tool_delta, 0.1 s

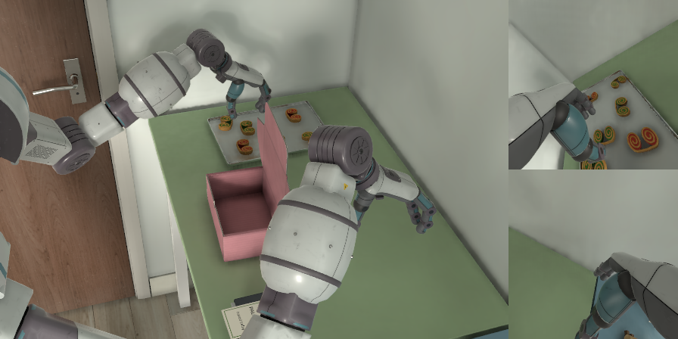R 258 889 892, 0 100 0, 98 0 19, 119, tips 21 -14 152, 30 130 154, 6 130 155. L -13 1075 1552, -1 100 1, -90 0 -44, 68, tips 22 -13 153, 30 -102 155, 6 -101 155. Base. Camera 1154, 0 64 77, 100 -1 0

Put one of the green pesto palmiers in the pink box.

R500500500 L498498524501499498493t500498500i500501500m500501500 B500500500
